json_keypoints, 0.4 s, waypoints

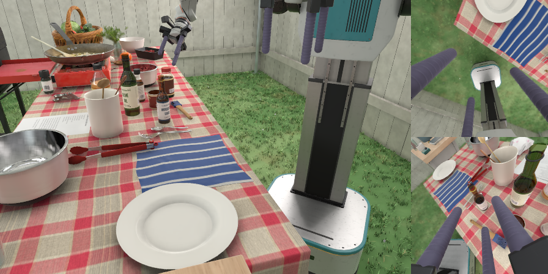R 289 -605 232, 79 18 -59, 44 -83 34, 67. L 628 -23 366, 0 0 -100, 0 -100 0, 116. Camera 1279 137 499, -77 -45 -46, -50 87 -1
{"right": {"points": [194.2, -625.7, 302.0, 270.0, -568.4, 216.8, 308.2, -641.0, 246.7]}, "left": {"points": [628.4, -23.3, 485.9, 628.3, -91.1, 365.8, 628.2, 44.9, 366.0]}}

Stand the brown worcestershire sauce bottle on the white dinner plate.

{"right": {"points": [237.4, -615.3, 267.2, 321.4, -550.0, 196.6, 361.2, -616.8, 236.1]}, "left": {"points": [628.5, -23.3, 485.7, 628.5, -91.2, 365.7, 628.5, 44.8, 365.8]}}
